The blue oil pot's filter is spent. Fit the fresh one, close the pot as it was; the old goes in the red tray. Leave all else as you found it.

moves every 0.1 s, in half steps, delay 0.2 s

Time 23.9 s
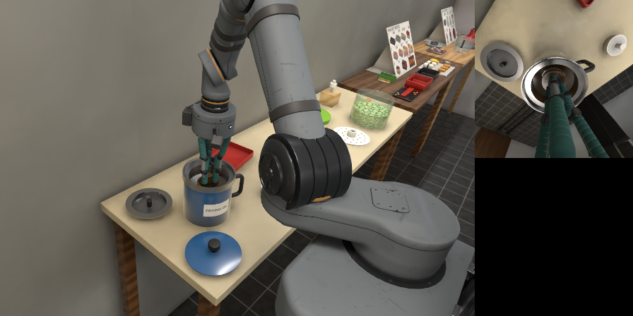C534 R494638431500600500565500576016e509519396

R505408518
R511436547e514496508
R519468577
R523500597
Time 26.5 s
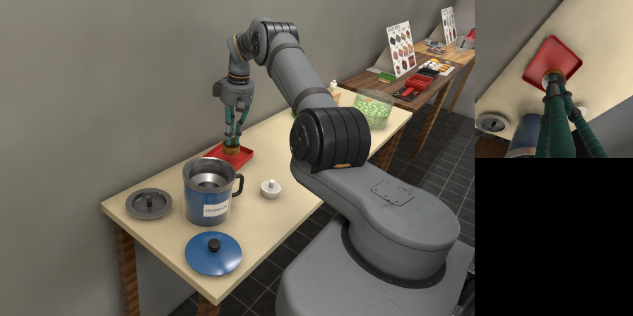C534 R509648494500600500565500576016e524554440

R506536503
R502538503
R498532501
R498524501
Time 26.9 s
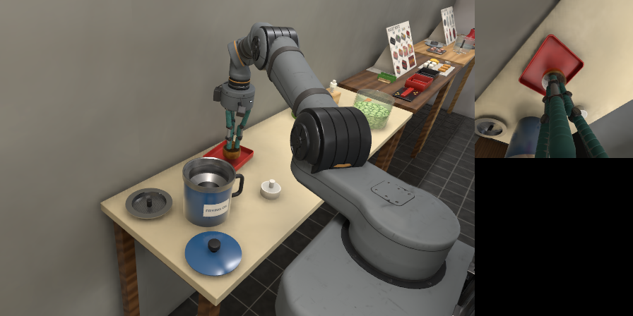C534 R510652495500600500565500576016e524557442

R499512498
hold
R500500500
hold
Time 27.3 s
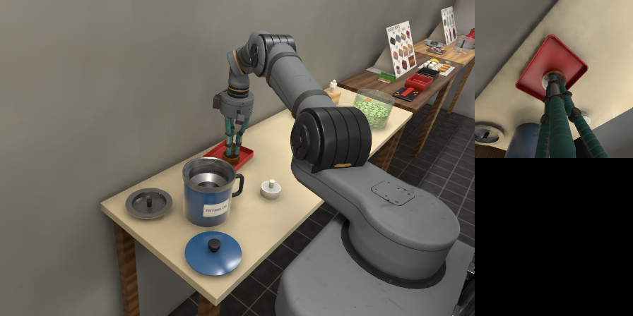C534 R510658495500600500565500576016e524560442

hold
R500498500500500500520
R500496500
R500494500
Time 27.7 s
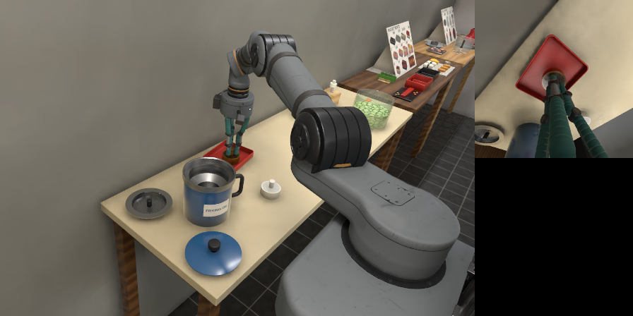C534 R510658495500600500565500576016e524560442

R500492500
R500480500
R501464497
R510450485
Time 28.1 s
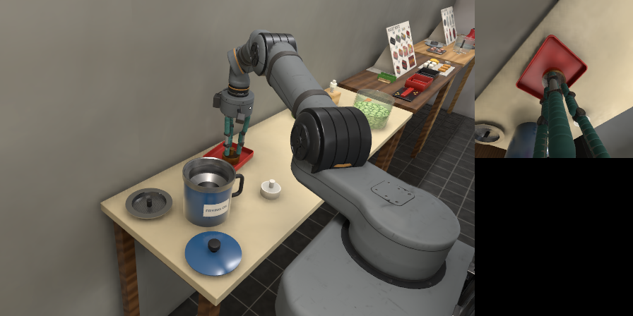C534 R510657495500600500565500576035e524560442

R521444472
R539452450e509426456
R553468431
R557484419
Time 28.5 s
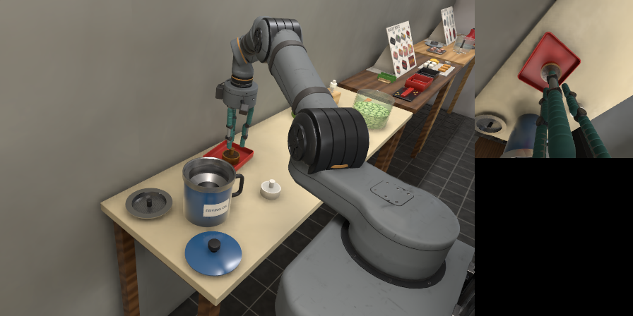C534 R512647492500600501565500576036e525550439

R561494417
R564502418
R564508418
R560514420
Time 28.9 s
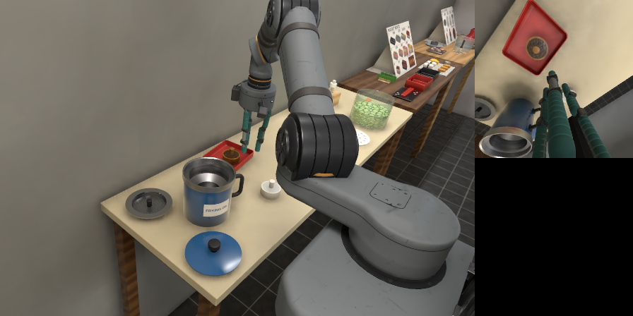C534 R526642474499600501565499576036e531532425

R555520427
R540524445
R526522465
R512514484
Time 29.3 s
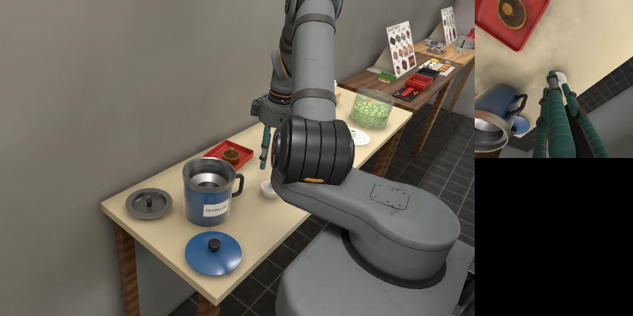C534 R537645460499600501565499576036e536527419

hold
hold
hold
hold
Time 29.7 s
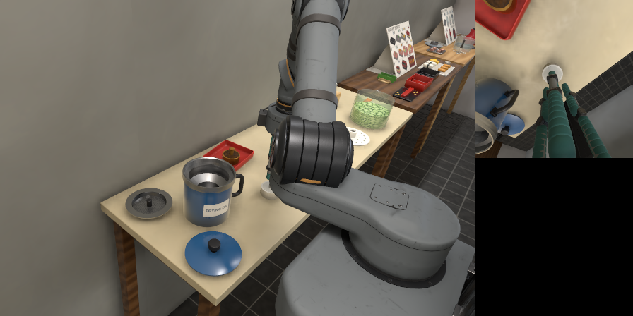C534 R540648455500600501565500576036e537527418

R499520503500500500495
R498542504
R498550501
R498542501500500500469
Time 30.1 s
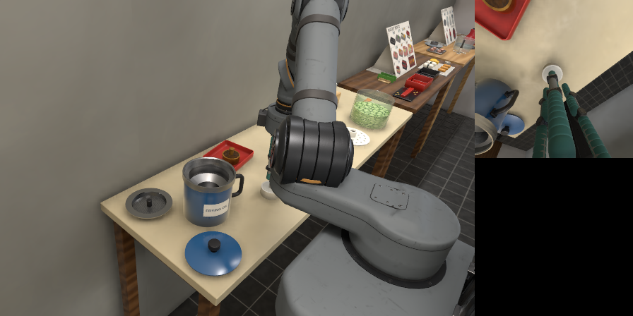C534 R540649455500600500565500576035e537528419

R500526500
R500512500
hold
hold
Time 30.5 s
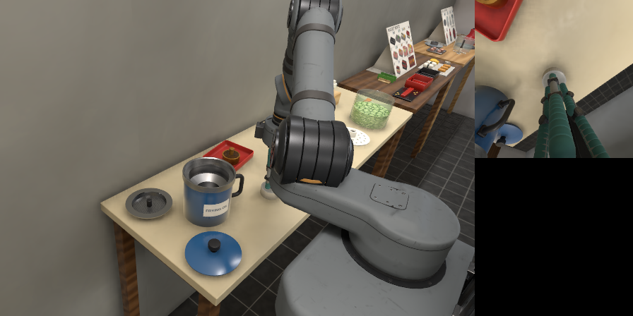C534 R540658456500600500565500576020e538535423

R500500500
R500494500
R500478500
R499458498
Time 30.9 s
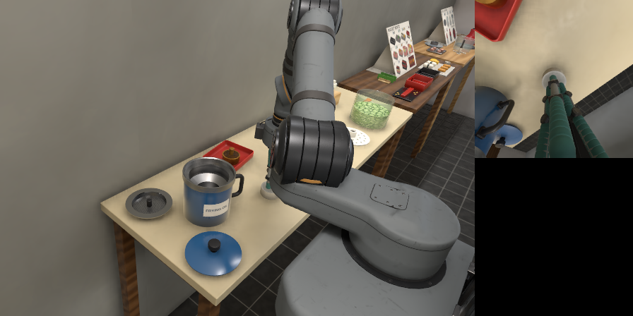C534 R540658456500600500565500576016e538535423

R496432498
R490410494
R476402486
R462406478
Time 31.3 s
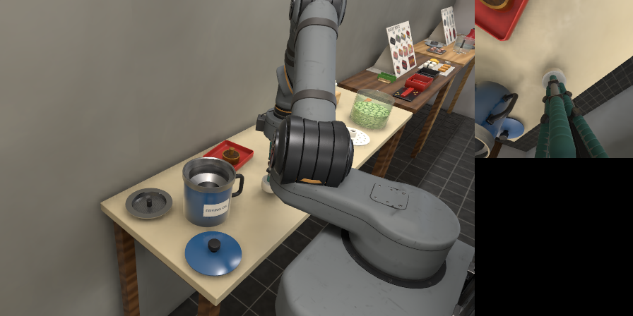C534 R540650456500600501565500576015e537529419

R445416472
R431426463
R421440458
R414452454
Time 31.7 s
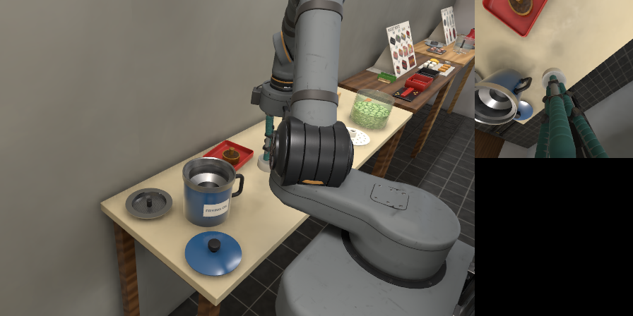C534 R530628451500600501565499576015e530514403

R409466453
R405476451
R406488452
R412498455
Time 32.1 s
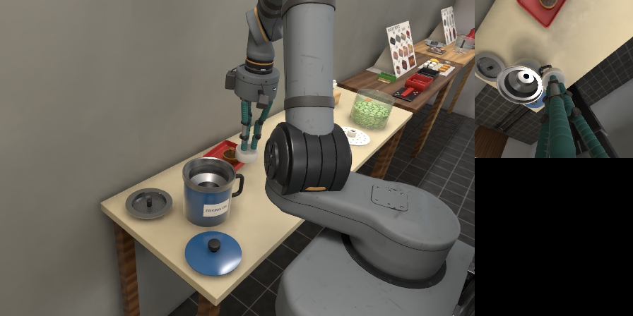C534 R515619442500600500565499576015e523511394

R432508465
R457514476
R480510489
R495504499
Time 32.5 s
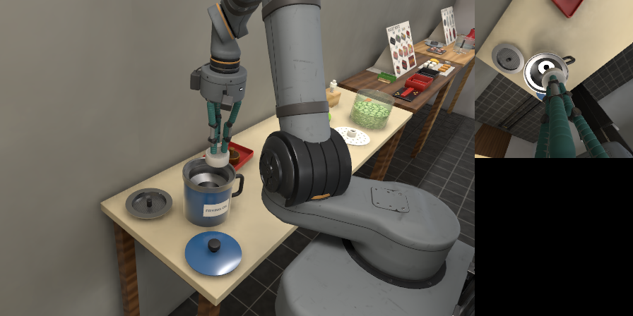C534 R497618432501600500565499576015e515510387

hold
hold
hold
R500518500e494512501
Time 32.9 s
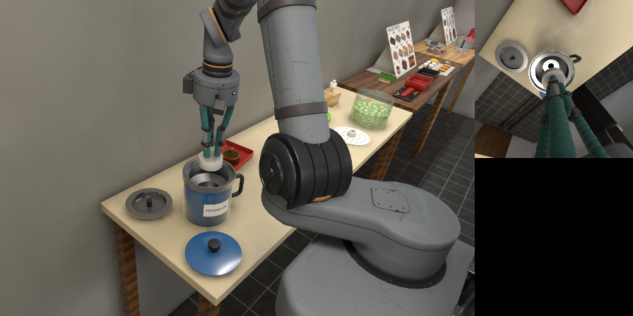C534 R494620431500600500565500576015e513511387

R499538498
R497560499
R499570503
R501566502
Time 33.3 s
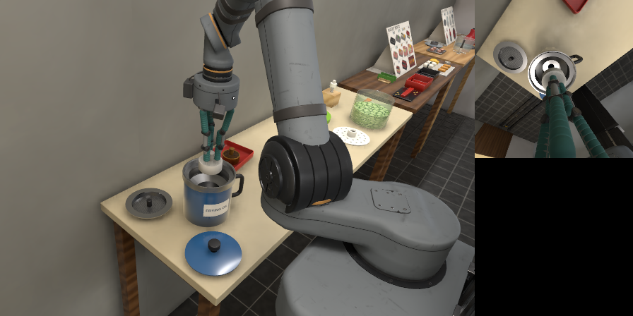C534 R494623431500600500565500576015e512513388

R500554500
R502542499
R500534500
R498530501
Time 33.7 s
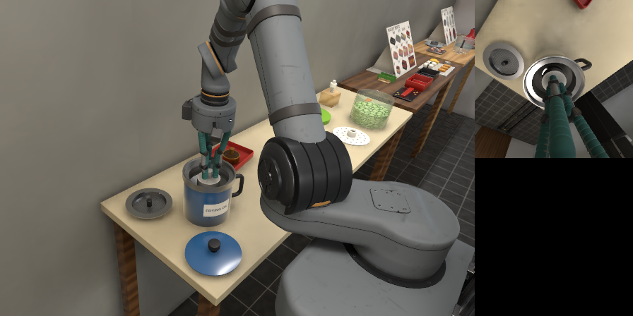C534 R494637431500600500565500576015e509519394

R500528500
R500516500
hold
R500504500
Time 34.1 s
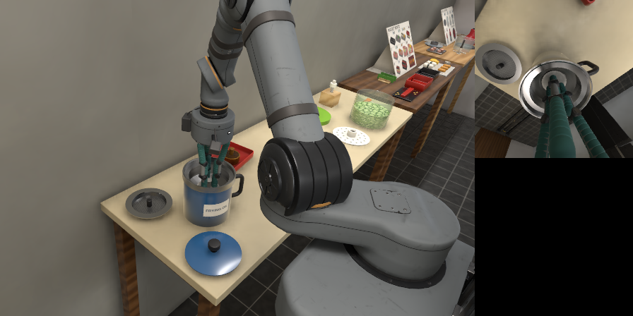C534 R494644431500600500565500576015e508523397

hold
R500504500500500500520
R500502500
R500500500
R500496500
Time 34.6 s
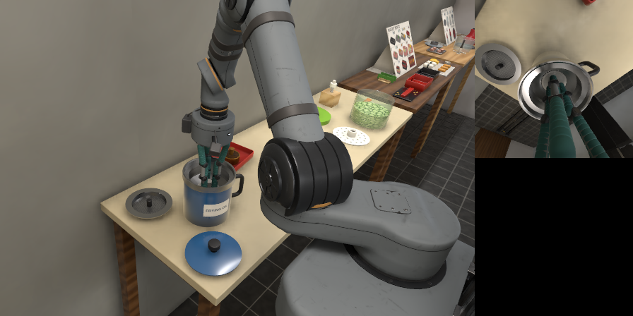C534 R494645431500600500565500576018e508524398

R500490500
R500476500
R500458500
R499438498
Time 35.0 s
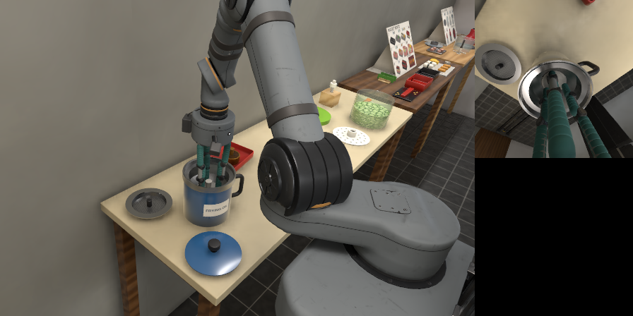C534 R494644431500600500565500576036e508523397

R495426499
R469426499
R438438501
R410462503
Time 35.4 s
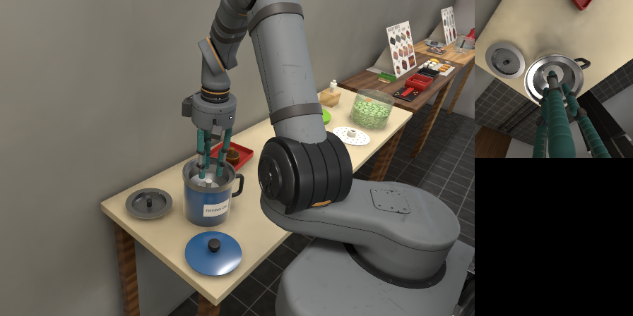C534 R493630431500600500565500576036e510515390

R394486503
R394518503
R401544504
R419570503
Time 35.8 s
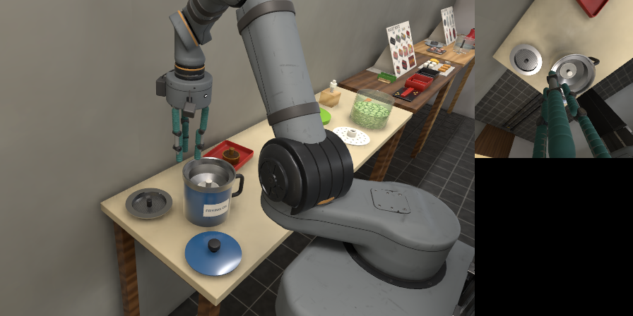C534 R477623431501600500565500576036e503517389

R436590502
R455602502
R471600502
R487582501
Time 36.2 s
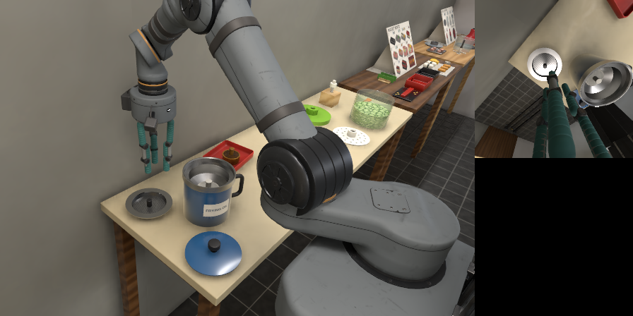C534 R460636431502600499565499576036e490529394

R496558500
R498530501
hold
hold
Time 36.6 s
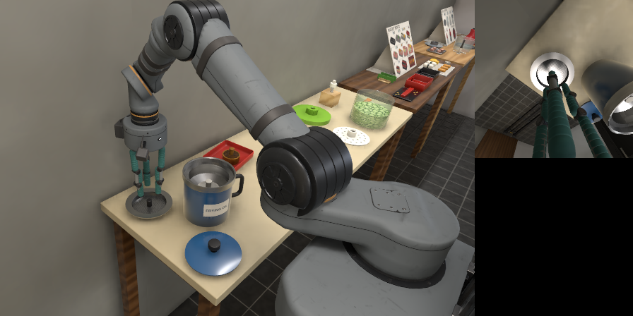C534 R456654431501600499565500576036e485541398

hold
hold
R501520502500500500492
R500540504e494532506
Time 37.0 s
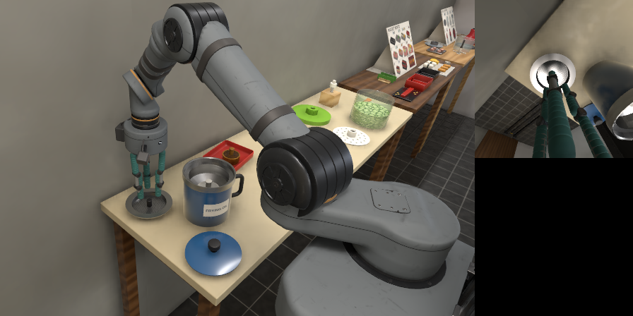C534 R456655431501600500565500576036e485541398

R499548503
R498542501501500502472
R500526500
R502512499
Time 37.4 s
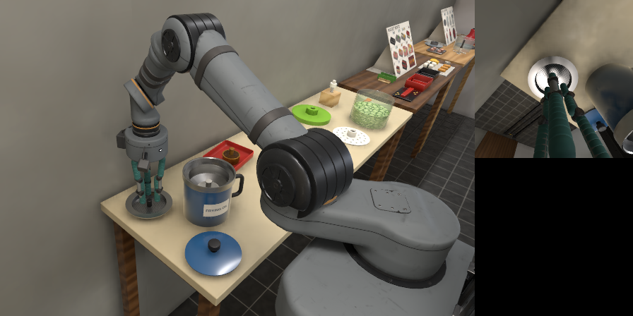C534 R456661432501600500565500576028e484547399

hold
hold
R500498500
R500494500
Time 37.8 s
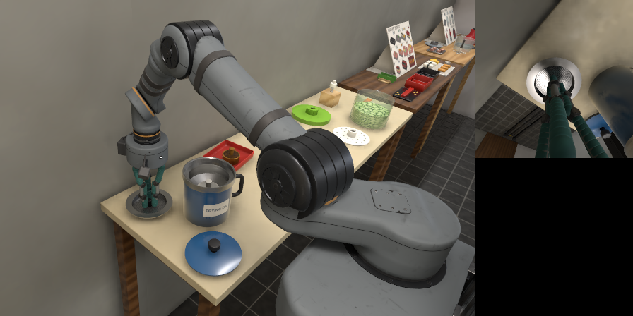C534 R456665432500600500565500576013e483549400

R500478500
R500458500
R500432500
R502412499
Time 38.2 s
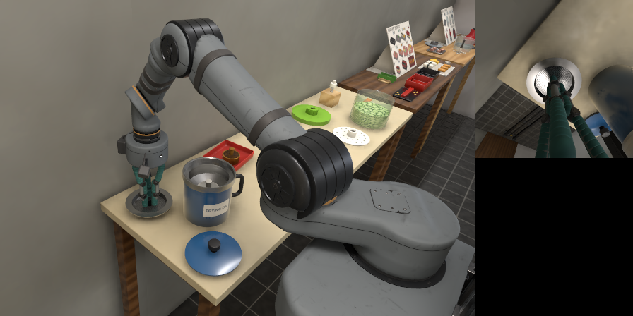C534 R456663432500600500565500576012e484547399

R503400501
R504396500
R504394500
R508394498
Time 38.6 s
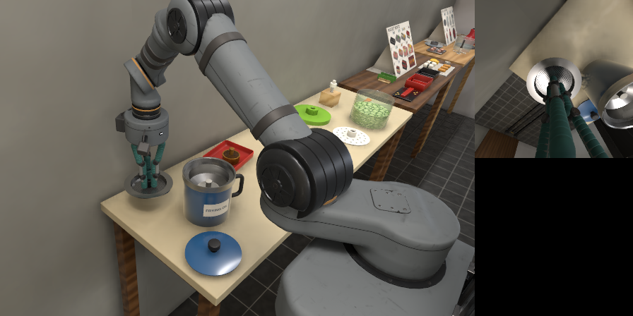C534 R456645432499600501565500576012e487535396

R521400497
R537408497
R561434498
R582464499
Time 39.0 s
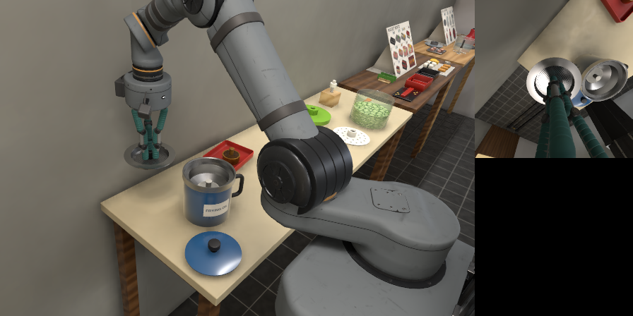C534 R458623431499600501565500576012e494523391

R596496498
R599518496
R597534496e538490494
R588538496
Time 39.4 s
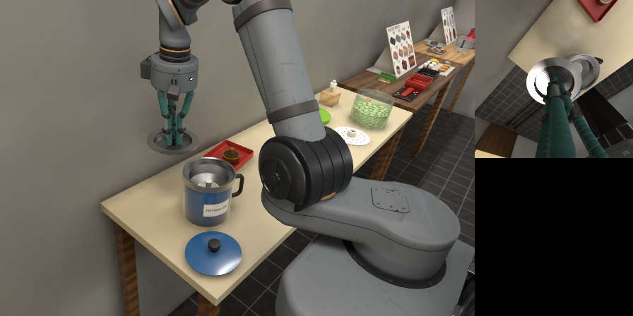C534 R474614431499600501565500576012e505514387

R565538497500500496500
R541530500
R519518501
hold
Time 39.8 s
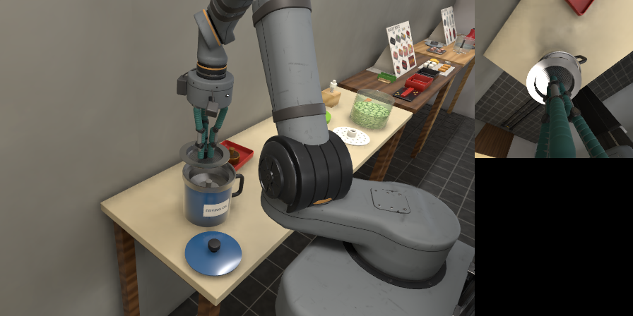C534 R493623431500600500565500576012e512513388

R501500497
hold
hold
hold
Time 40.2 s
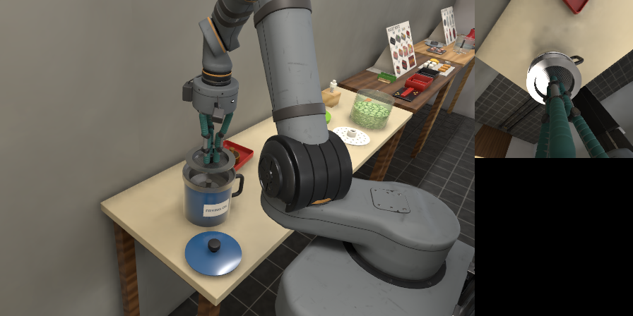C534 R494624431500600500565500576012e512513388

R498520501
R499542503
R499550503
R500546500
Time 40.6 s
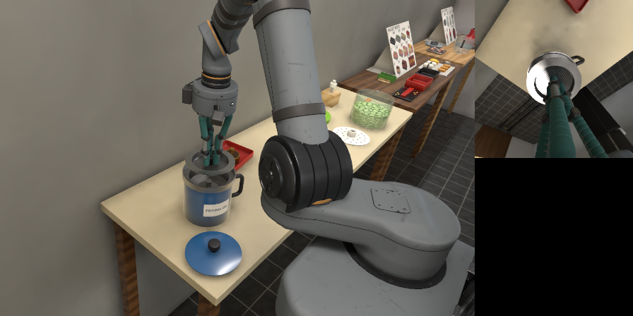C534 R494627431501600500565500576012e512514389

R500536500
R500526500
R500514500
hold
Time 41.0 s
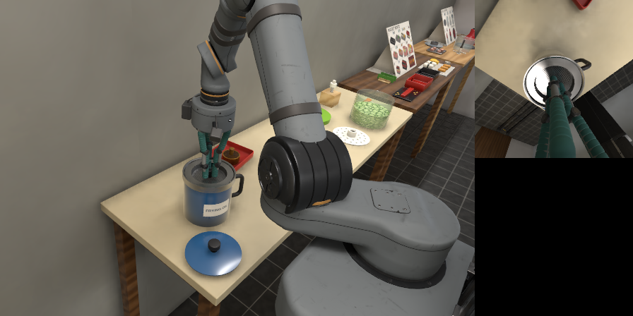C534 R494637431501600500565500576012e509519394

hold
R500502500500500500522
R500500500
R500498500
R500492500
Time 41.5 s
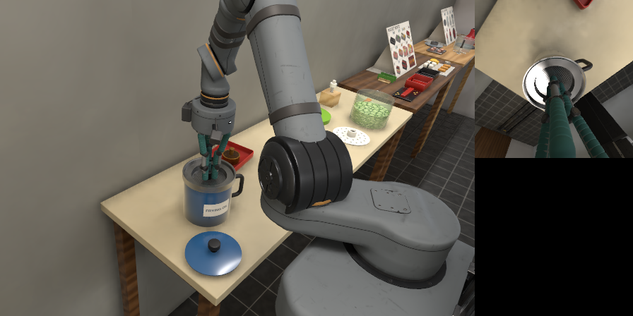C534 R494637431501600500565500576013e509519394

R501476497
R500456496
R504438479
R508432458500500500516
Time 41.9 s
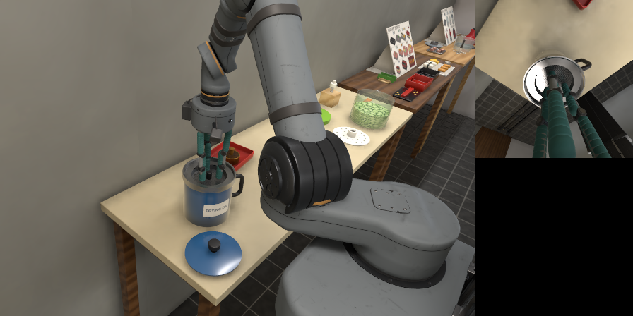C534 R494635431500600500565500576034e510518393

R513446426
R516472403
R516504394
R515532397
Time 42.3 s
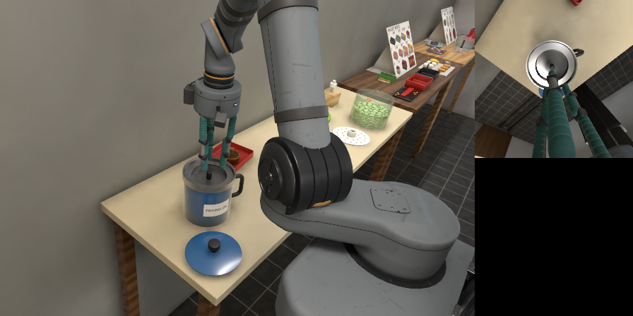C534 R497621420500600501565499576044e515507376

R514558411
R513578426
R509592447e471544526
R504596466e468556537
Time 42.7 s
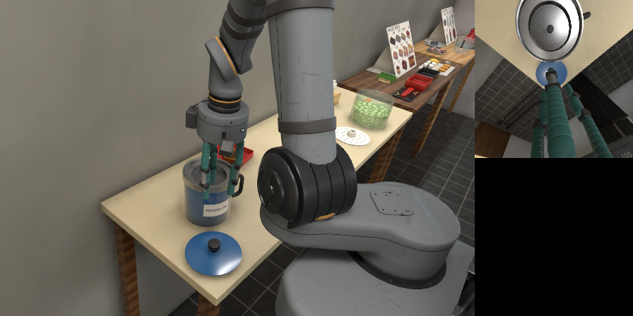C534 R500627401500600501565499576050e515506368

R502578483e478552533
R501554495e487542521
R500528500e495524507
R500508500
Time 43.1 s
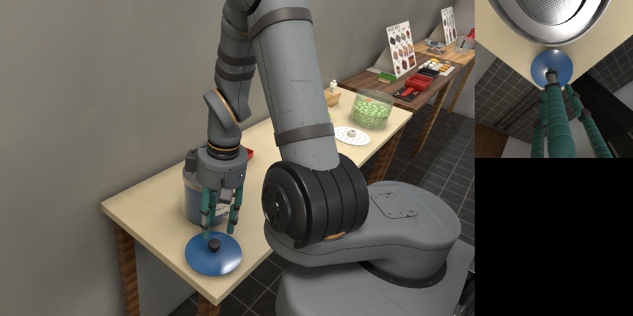C534 R501646393501600500565499576050e509516375

hold
hold
hold
R500520500498500501493
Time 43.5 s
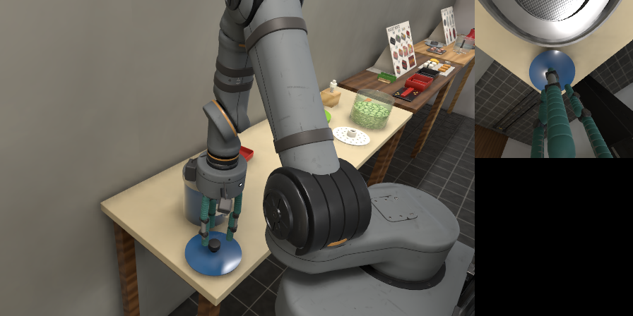C534 R501650393501600500565499576050e508519376

R500540500
R501550502
R501544502502500499460
R500526500503500501460
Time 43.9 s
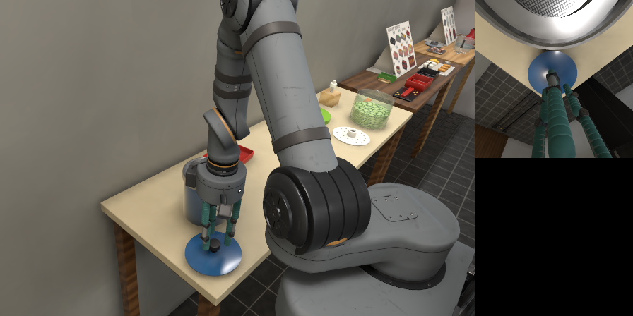C534 R502656393500600499565500576043e507523380

R499510498501500502460
R500502500500500500500
hold
R500500500
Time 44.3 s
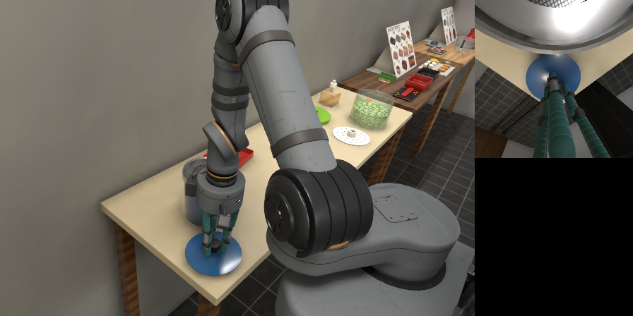C534 R502660393500600500565500576029e506528383

R500494500
R500478500
R500458500e516468456
R500430500e525452440
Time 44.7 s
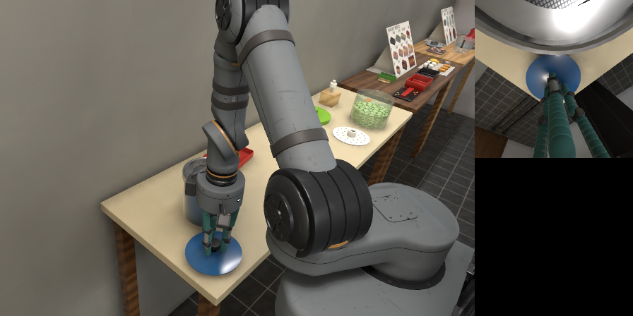C534 R502660393500600500565500576028e506528383

R502406499
R501396502
R501394502
R500392500
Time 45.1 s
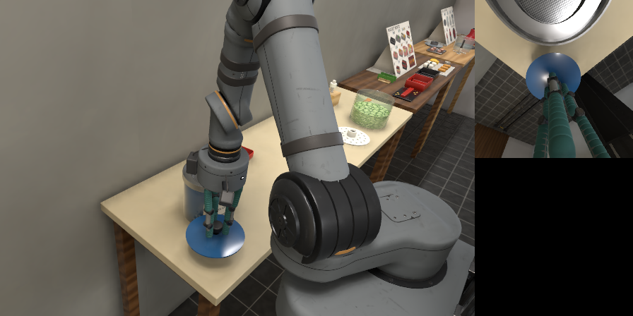C534 R502643393500600501565500576028e511517372

R500392500
R502394503
R500394509
R497394515
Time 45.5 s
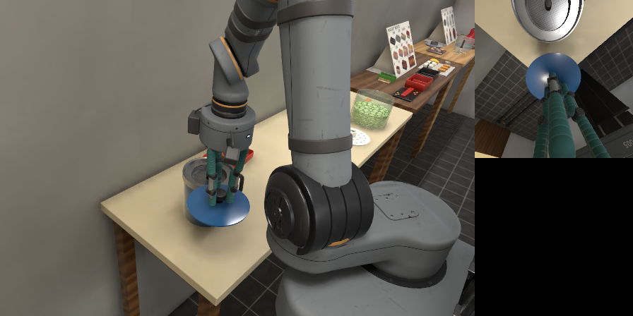C534 R501617393500600501565500576028e520503353

R495400524499500498500
R495426540
R492460560
R487502579
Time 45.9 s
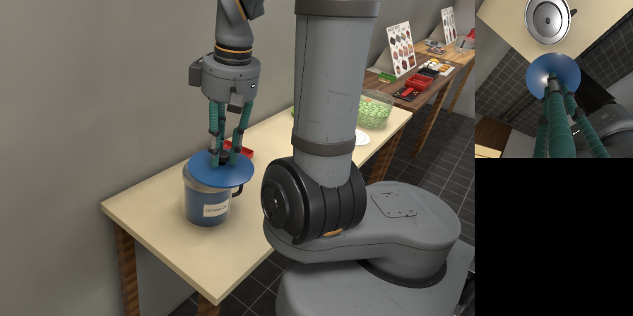C534 R501598397500600500565500576028e523501347

R486538589
R486560589
R487568583
R488572576
